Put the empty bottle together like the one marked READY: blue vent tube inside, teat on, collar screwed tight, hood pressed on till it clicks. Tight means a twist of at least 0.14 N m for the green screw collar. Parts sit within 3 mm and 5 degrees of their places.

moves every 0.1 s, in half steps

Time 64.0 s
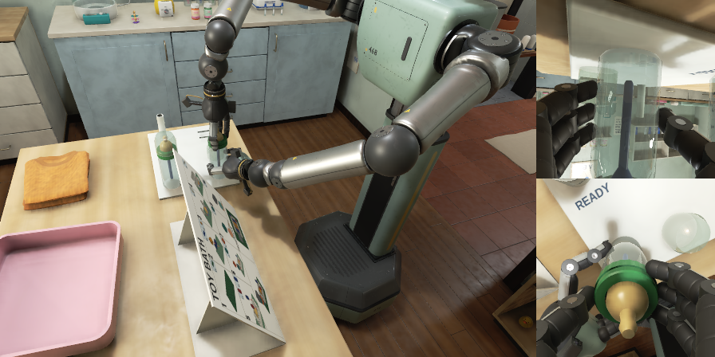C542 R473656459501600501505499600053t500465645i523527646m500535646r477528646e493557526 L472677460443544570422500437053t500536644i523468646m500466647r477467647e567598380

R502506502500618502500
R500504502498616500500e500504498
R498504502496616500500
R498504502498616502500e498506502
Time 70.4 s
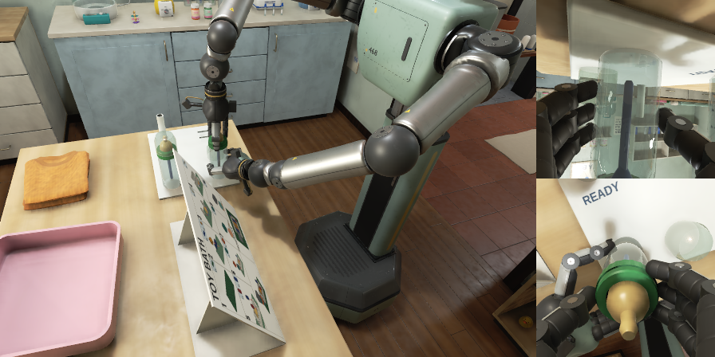C542 R473656459500600500493500600053t500466644i523527645m500536647r477529646e494555526 L472677460443544570423500437053t500536644i523468647m500466647r477467647e567598380

R500506502500614500500
R500506502498614500500e498512498
R500506502498616500500
R502506502498616500500e500504496
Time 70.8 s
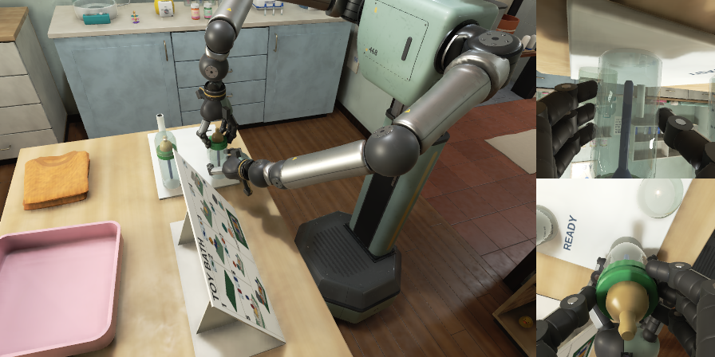C542 R473656459500600500578500563053t500466644i523527645m500536647r477529646e493558527 L472677460443544570423500437053t500536644i523468647m500466647r477467647e567598380

R502506502498614500500e500504496
R502506502500612502500e502500494
R502506502500614502500
R502506502500616500500e500506496
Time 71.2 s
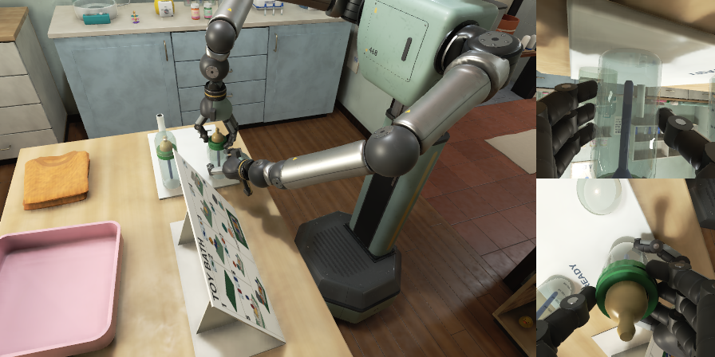C542 R473656460500600500599500484053t500466644i523527645m500536647r477529646e493558527 L472677460443544570423500437053t500536644i523468647m500466647r477467647e567598380

R500506502498616500500
R500506502500614502500e501500492
R502506502500614502500e502498494
R502506502500616502500e501500492
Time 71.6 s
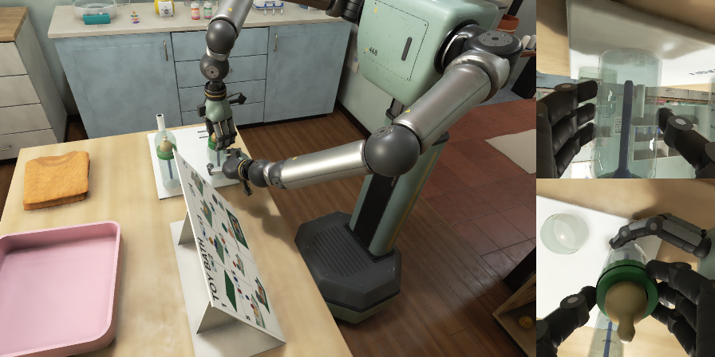C542 R473656460500600500553500415053t500466644i523527645m500536647r477529646e493558527 L472677460443544570423500437053t500536644i523468647m500466647r477467647e567598380

R502506502500616500500e500508494
R502506502500614500500e500506496
R502506502500614500500e500508494
R502506502500614500500e500508494
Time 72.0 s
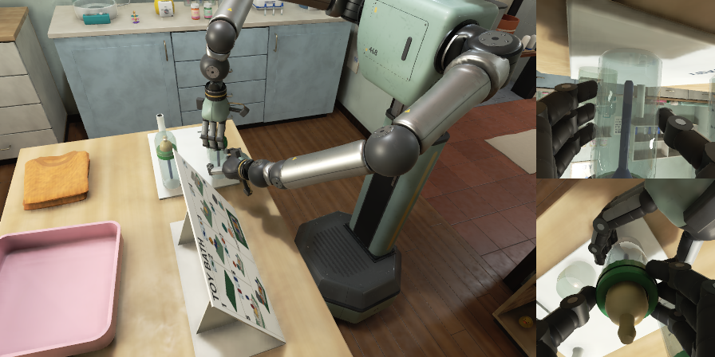C542 R473656460500600500472500404053t500466644i523527645m500536647r477529646e493558527 L472677460443544570423500437053t500536644i523468647m500466647r477467647e567598380

R500506502500614500500t500516497i500496500m500486498r500492499e499510492
R500504502500614500500t500506500i500499500m500495500r500497500e501502492
R502504502500612500500t500499500i500501500m500501500r500501500
R502504502500594500500
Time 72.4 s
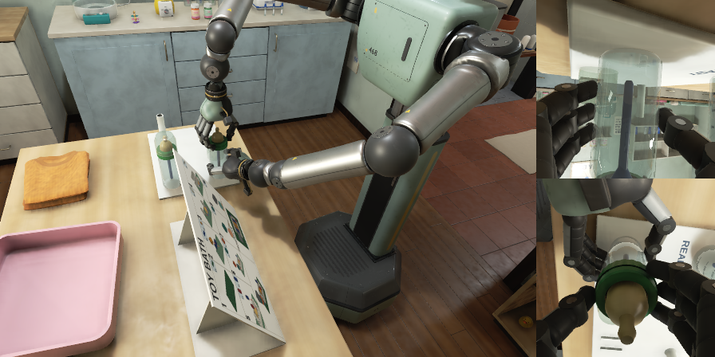C542 R474656459500600500415500447055t500464645i523527646m500536647r477530646e493559528 L472677460443544570422500437053t500536644i523468647m500466647r477467647e567598380

R500502502500566500500i500501500m500501500r500501500
R500500502500512500500t500500499i500501500m500501500r500501500 Lr500522494
R502496502500460500500t500498500i500503500m500503500r500503500e503488490
R502496502500418502500t500494500i500510500m500506500r500509500
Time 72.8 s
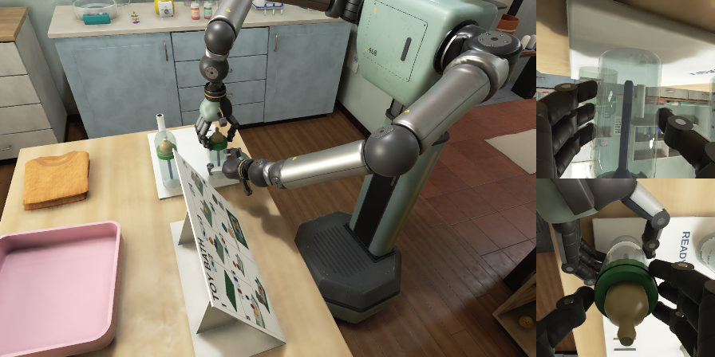C542 R473657460501600500409501459058t500462644i523529646m500538647r477531646e493560528 L472677460443544570422500437053t500536644i523468647m500466647r477467647e567598380

R502496500500394502500t500490500i500515500m500508500r500511500
R502498502500384500500t500492500i500511501m500505500r500509500e507474485
R502498502502382500500t500497500m500502500
R502496500500382500500m500499499
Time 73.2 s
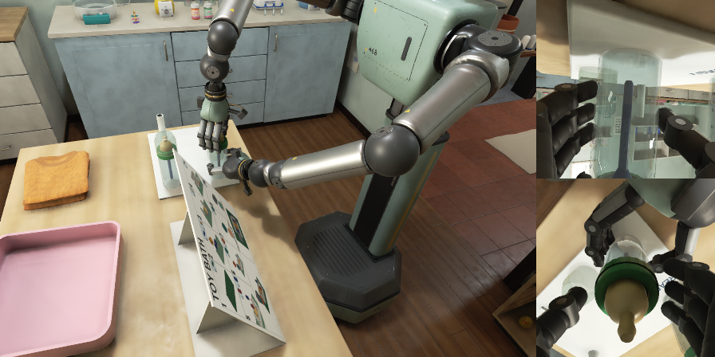C542 R473657460500600500479500402072t500454645i523543647m500544647r477542646e494554526 L472677460443544570422500437053t500536644i523468647m500466647r477467647e567598380

R502498500500382500500m500498500
R500498502500382500500m500499500
R500498500502382500500
R500498500500382500500
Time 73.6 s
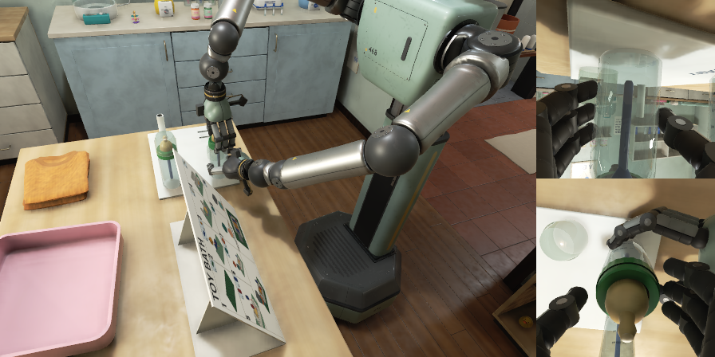C542 R473657460500600500553500415071t500455645i523543647m500543647r477542646e495549524 L472677460443544570423500437053t500536644i523468647m500466647r477467647e567598380

R500496500500382500500e513474481
R502498500500388502500
R502498500500388502500e503498490
R502498500502388500500e496514498
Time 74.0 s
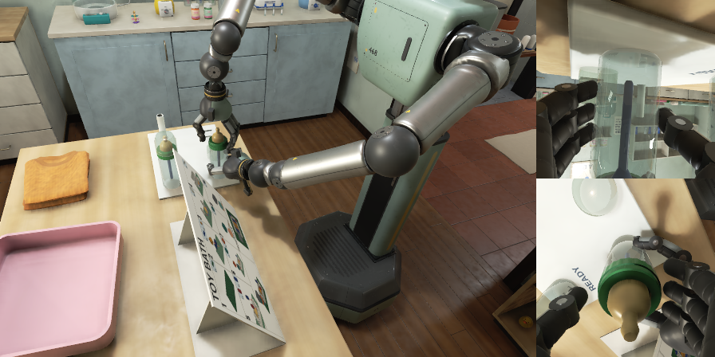C542 R473657460500600500600500497071t500455645i523543647m500543647r477542646e497545522 L472677460443544570423500437053t500536644i523468647m500466647r477467647e567598380

R500498500502390500500
R502498500500390500500e500504494
R504498500500390500500t500501500i500499500m500499500r500499500e498508498
R504500500500404500500t500505500i500496500m500496500r500496500e494518502
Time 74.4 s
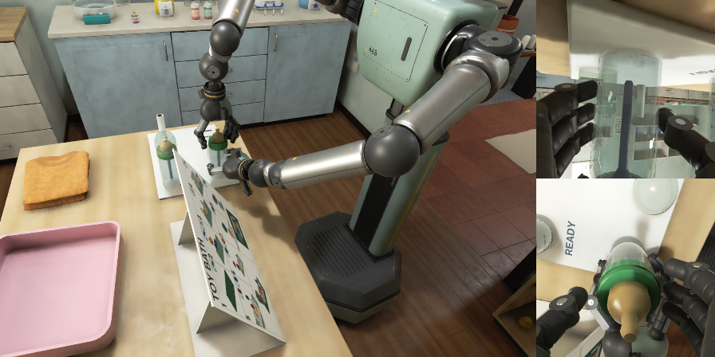C542 R473657459500600500571500570070t500455645i523542647m500543647r477542646e497546522 L472677460443544570423500437053t500536644i523468647m500466647r477467647e567598380

R502500502500422500500t500508500i500492500m500492500r500492500e491526507
R502500502500450500500t500511500i500490500m500490500r500490500e490526505
Rt500512500i500489500m500489500r500489500
Rt500502500i500500499m500499500r500501500
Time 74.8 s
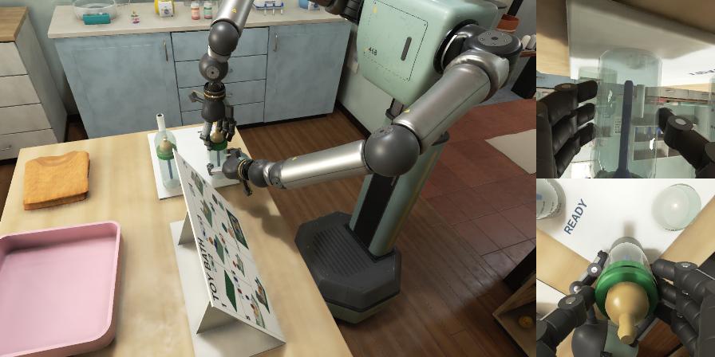C542 R473657460500600500547500588055t500464645i523533647m500536647r477533646e495549524 L472677460443544570423500437053t500536644i523468647m500466647r477467647e567598380

R502498500500500502500t500507499i500499499m500496499r500499500
Rt500515497i500496499m500491498r500496499
Rt500519496i500492499m500488498r500492499
R502500502500520500500t500517496i500494499m500486498r500493498
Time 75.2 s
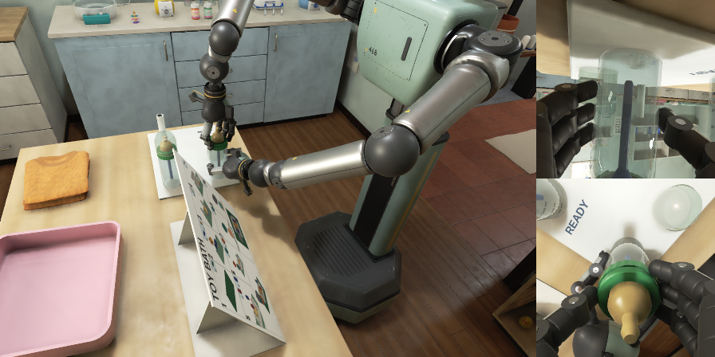C542 R473657459500600500549500587053t500467645i523529646m500538647r477532646e496549524 L472677460443544570423500437053t500536644i523468647m500466647r477467647e567598380

R502502502500546500500t500521495i500491499m500480497r500487498
R502504504500576500500
R502504504500602500500
R502504504498618500500t500521494
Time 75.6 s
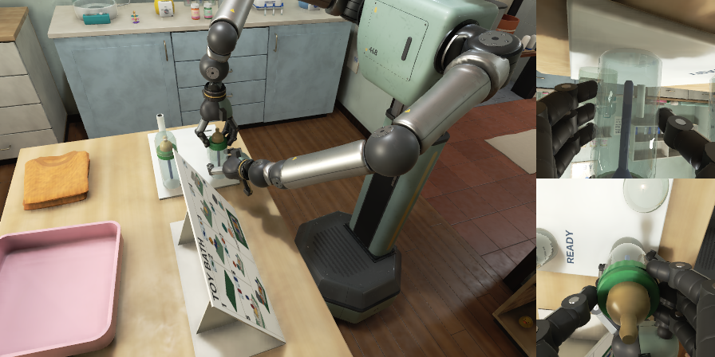C542 R473657460500600500590500543053t500467645i523528646m500537647r477531646e494554525 L472677460443544570422500437053t500536644i523468647m500466647r477467647e567598380

R502504502498620500500
R502504502500620500500e494532502
R504504502500618500500
R504504502500610500500e500508494
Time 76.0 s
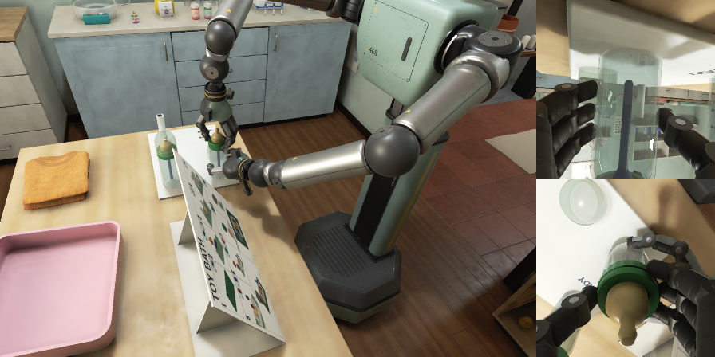C542 R473657460500600500595500467053t500467645i523527646m500537647r477531646e493560528 L472677460443544570423500437053t500536644i523468647m500466647r477467647e567598380

R502504502500594500500e502496494
R502504500500572500500e503492490
R502504500500554500500
R502504500500544500500
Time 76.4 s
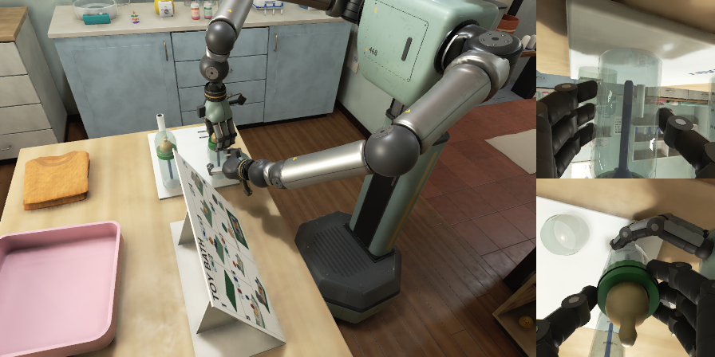C542 R473657460500600501559500419053t500467645i523527646m500537647r477530646e493558527 L472677460443544570423500437053t500536644i523468647m500466647r477467647e567598380

R502504502500542500500
R502504502500540502500e500506496
R500504500500540502500e502496494
R500504500500540500500e503492490
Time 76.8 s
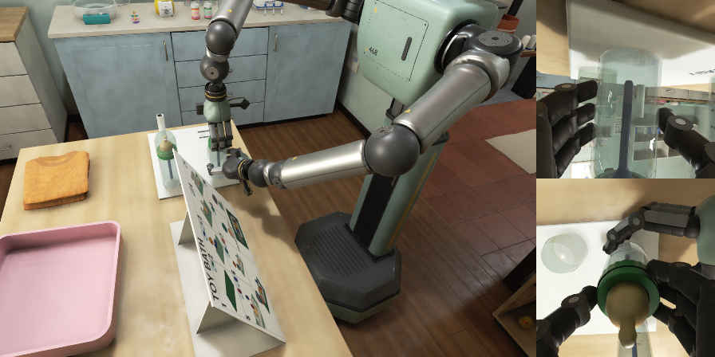C542 R473657460500600500536500407053t500467645i523527646m500537647r477530646e493559527 L472677460443544570423500437053t500536644i523468647m500466647r477467647e567598380

R500504500500540500500
R502504502500538502500
R502504502500538502500
R502504500500540500500e500506496
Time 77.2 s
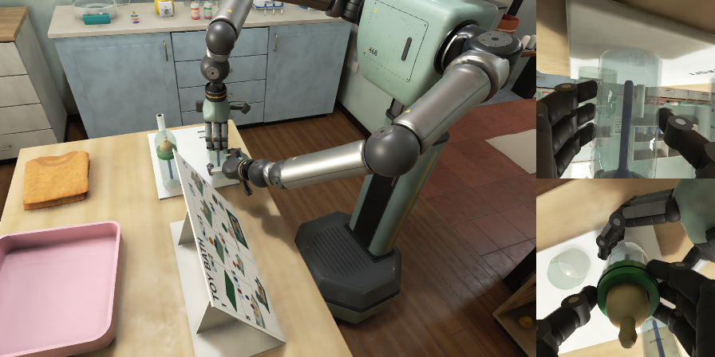C542 R473657460500600500504500400053t500467645i523527646m500537647r477530646e493559527 L472677460443544570423500437053t500536644i523468646m500466647r477467647e567598380

R500504500500540500500e502496494
R500504502500538500500
R502504502500538500500
R500504502500540502500
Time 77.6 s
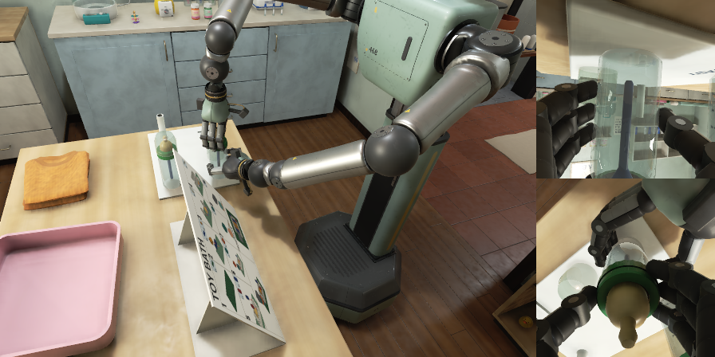C542 R474657460501600500479500402053t500466645i523527646m500537647r477530646e493559527 L472677460443544570423500437053t500536644i523468646m500466647r477467647e567598380

R500504502500540502500e500508496
R500504502500540500500e502498494
R500504502500540500500e503492490
R500504502500540502500
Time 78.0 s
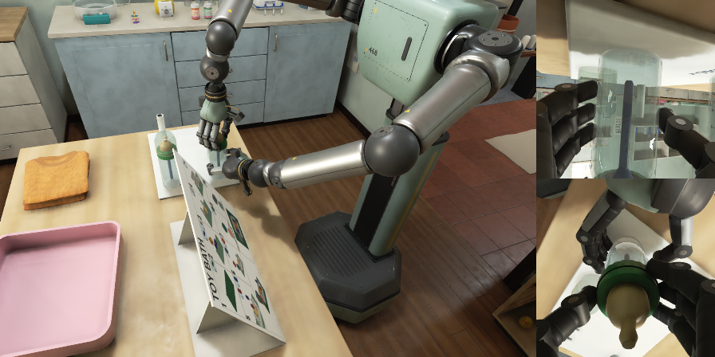C542 R473657460500600500448500414053t500466645i523527646m500536647r477530646e493558527 L472677460443544570422500437053t500537644i523468646m500466646r477467647e567598380

R502504502500538502500
R500504502500532500500
R500498502500490500500 L502498502500500500500
hold
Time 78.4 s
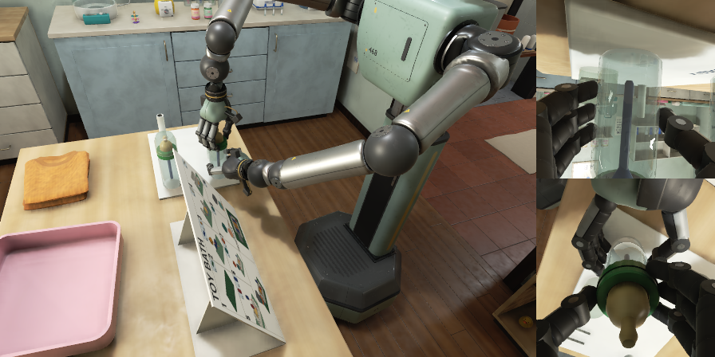C542 R473657460500600500443500418053t500466645i523527646m500537647r477530647e493559527 L472677460444544570422500437053t500537645i523468646m500466646r477468646e567598380

L502498500
hold
hold
R502500500500506500500
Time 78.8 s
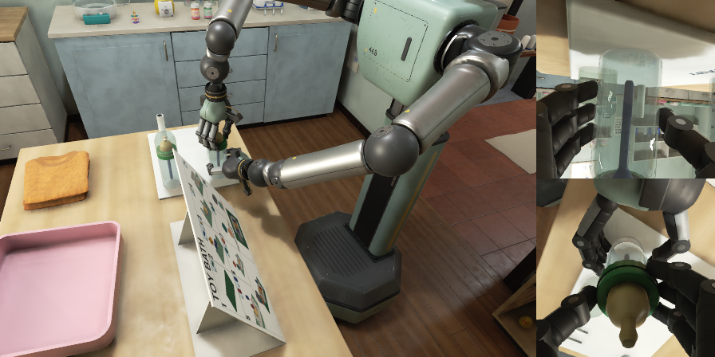C542 R473657460500600500442500418053t500466645i523527646m500537647r477530647e493559527 L472677460443544570422500437053t500537645i523468646m500466646r477468646e567598380

R502500500500512500500
R502500502500512502500
R502500502500510502500
R502500502500508500500
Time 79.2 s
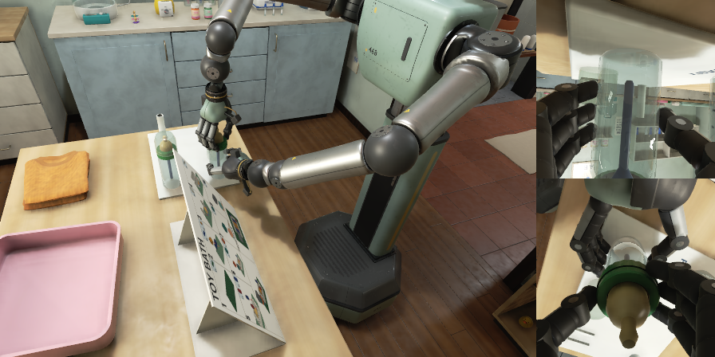C542 R474657460500600500436500423053t500466645i523527646m500537647r477530647e493559527 L472677460444544570422500438053t500537645i523469646m500466646r477467646e567597380

hold
hold
Rt500511498i500497499m500491499r500495499
Rt500501500i500499500m500499500r500500501
Rt500499500i500501500m500501500r500501500
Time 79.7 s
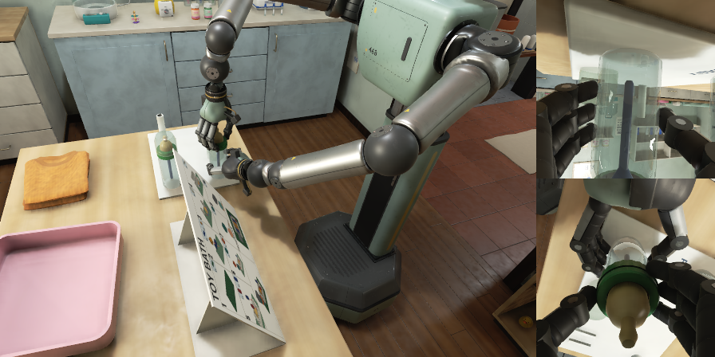C542 R474657460500600500436501423054t500465645i523527646m500537647r477531647e493559527 L472677460444544570422500438053t500537645i523468646m500466646r477467646e567597380

hold
Rt500499500i500502500m500501500r500501500
Rm500501500r500501500
Rt500496500i500506500m500505500r500505500
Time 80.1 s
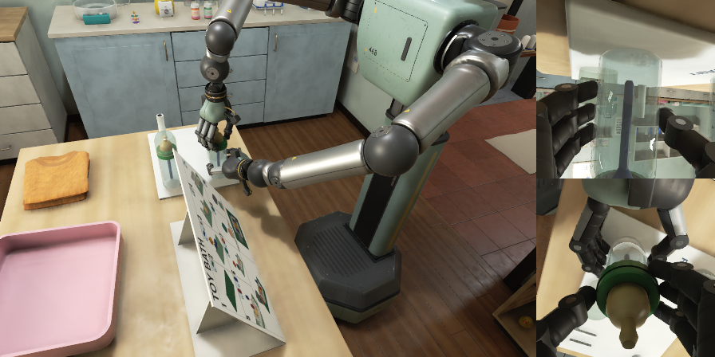C542 R473657460500600500435500424058t500464645i523529646m500539647r477532647e493559527 L472677460444544570422500437053t500537645i523468646m500466646r477467646e567597380

Rt500491500i500514500m500508500r500510500
Rt500489500i500520500m500510500r500512500
Ri500513500r500510500
Ri500505500m500503499
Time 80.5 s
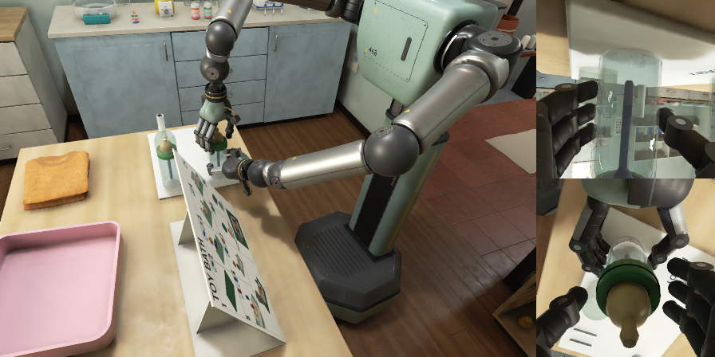C542 R473657460500600500435501424077t500454645i523547646m500549647r477544647e493560527 L472677460443544570422500437053t500537645i523468646m500466646r477467646e567597380

hold
Rm500498500
Rm500498500
R502484500m500498500e504486496
R502462500e508464495
